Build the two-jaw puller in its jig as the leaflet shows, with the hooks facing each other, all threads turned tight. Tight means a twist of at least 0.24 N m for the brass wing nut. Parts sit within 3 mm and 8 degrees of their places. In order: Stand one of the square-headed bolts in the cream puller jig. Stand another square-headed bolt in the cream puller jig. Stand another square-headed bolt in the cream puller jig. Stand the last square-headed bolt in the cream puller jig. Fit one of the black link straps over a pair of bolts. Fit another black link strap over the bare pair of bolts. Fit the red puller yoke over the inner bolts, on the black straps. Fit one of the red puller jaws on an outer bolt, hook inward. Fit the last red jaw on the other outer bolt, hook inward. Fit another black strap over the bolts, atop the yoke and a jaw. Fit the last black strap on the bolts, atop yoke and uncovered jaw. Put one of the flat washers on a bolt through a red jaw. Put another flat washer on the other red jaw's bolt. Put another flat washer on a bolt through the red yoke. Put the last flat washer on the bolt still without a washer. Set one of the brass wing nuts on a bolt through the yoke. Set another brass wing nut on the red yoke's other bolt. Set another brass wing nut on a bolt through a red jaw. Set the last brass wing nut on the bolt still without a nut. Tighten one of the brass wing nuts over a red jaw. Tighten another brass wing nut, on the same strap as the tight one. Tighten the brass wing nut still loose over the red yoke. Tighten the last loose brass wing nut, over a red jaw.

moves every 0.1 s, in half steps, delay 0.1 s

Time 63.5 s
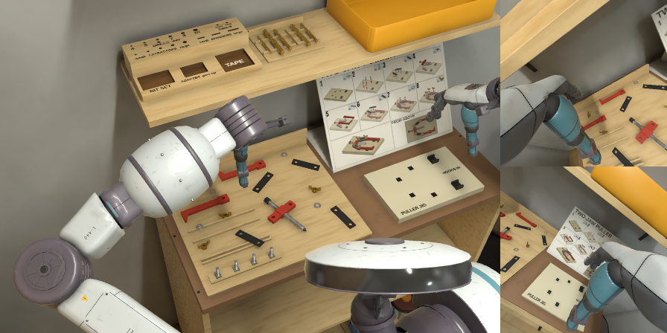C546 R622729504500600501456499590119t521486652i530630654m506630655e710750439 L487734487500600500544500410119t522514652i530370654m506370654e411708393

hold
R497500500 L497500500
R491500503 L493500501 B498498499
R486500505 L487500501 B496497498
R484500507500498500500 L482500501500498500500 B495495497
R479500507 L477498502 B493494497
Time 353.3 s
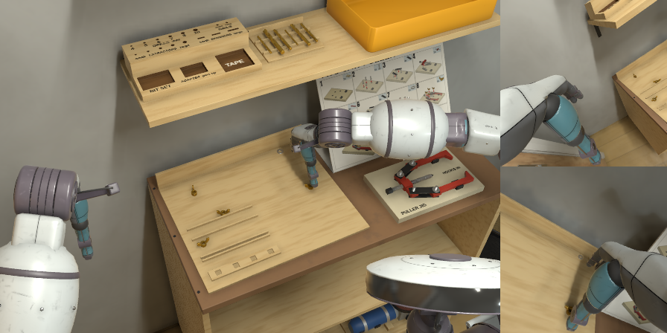C546 R534778527499600498475502597085t521487652i521630653m508554593e654722486 L414714426500600500539500408119t522514652i530370654m506370654e414724308

R460500511497538497500e422484511
R462498509497538497500
R462496509499538499500
R462496509499538499500
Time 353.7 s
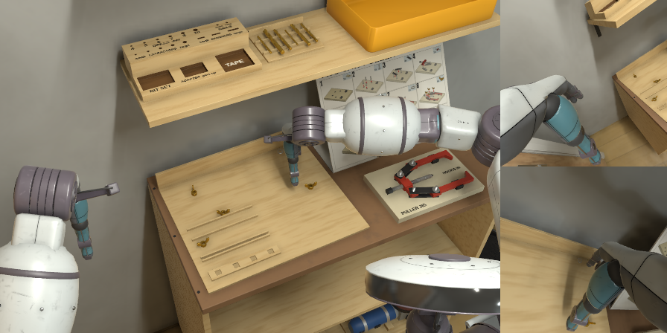C546 R525777529499600495503505600085t521487652i521630653m508554593e638720488 L414714426500600500539500408119t522514652i530370654m506370654e414725309

R465498507499534499500
R472498505499526499500
R480498505499520499500e459492498
R489500503
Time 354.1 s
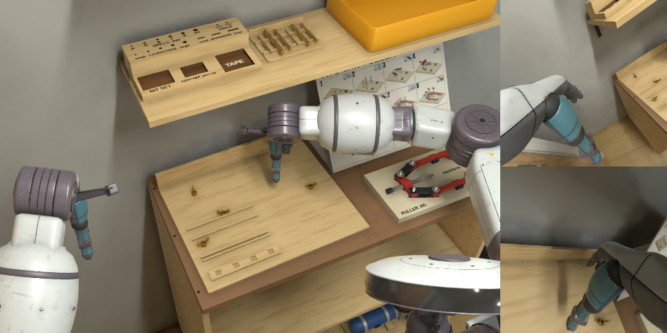C546 R518777531498600493526507596085t521487652i521630653m508554593e626719488 L414714426500600500539500408119t522514652i530370654m506370654e414724308

hold
R501502499500500500500
hold
hold
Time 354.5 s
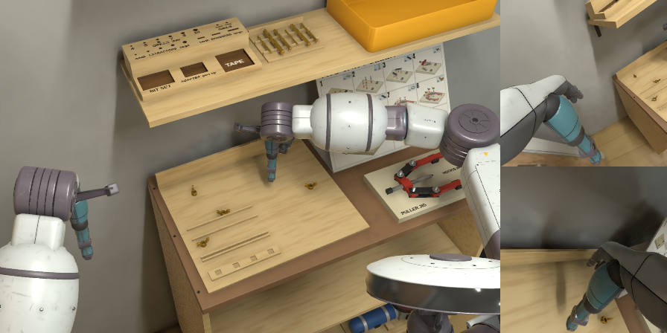C546 R518777531498600493529507595085t521487652i521630653m508554593e625719488 L414714426500600500539500408119t522514652i530370654m506370654e414724308

hold
R494514511
R490528524
R490534521
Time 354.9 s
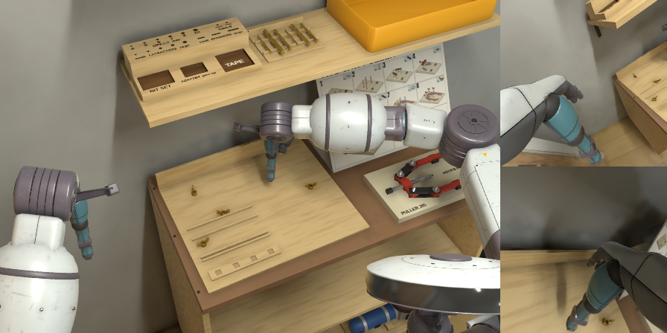C546 R516779533498600493529508596085t521487652i521630653m508554593e623721488 L414714426500600500539500408119t522514652i530370654m506370654e414724308

R493528515
R496524507
R500520500
R499512490
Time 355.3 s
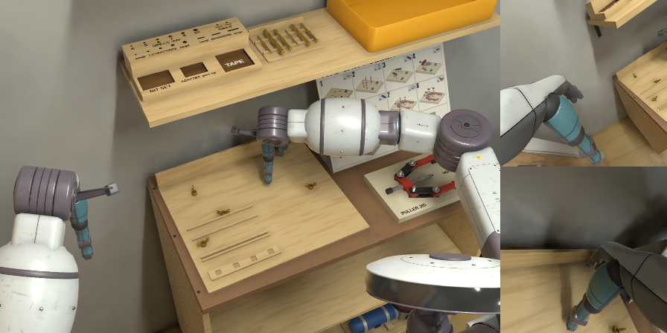C546 R515785535498600493529507596086t521487652i521631652m508554593e622724488 L414714426500600500539500408119t522514652i530370654m506370654e414724308

R495506483
R492504474e494496500
R489502469i500497501e496490499
R488502464i501496502e496494499
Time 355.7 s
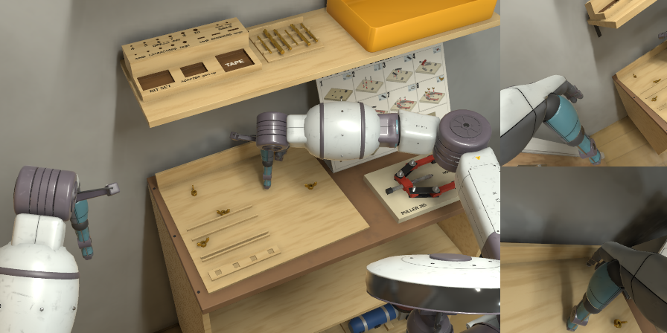C546 R514785530498600494529506596086t521486652i521631652m508554593e621723488 L414714426500600500539500408119t522514652i530370654m506370654e414724308

R489498466
R495486480i501496502
R499470493
R500460500i500501500
